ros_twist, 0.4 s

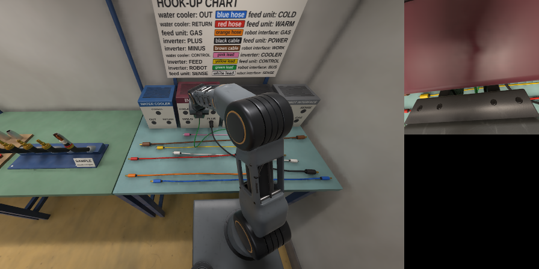R 575 163 141, 41 0 -91, -1 -100 0, 30. Base. Camera 17 164 628, 65 -2 -76, -3 -100 0

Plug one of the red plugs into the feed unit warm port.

twist: {linear: {x: -0.061, y: -0.091, z: 0.057}, angular: {x: 0.00, y: 0.02, z: -0.33}}
gripper: {position: 0.024}
cmd_vel: {linear: {x: -0.001, y: 0.000}, angular: {z: 0.002}}
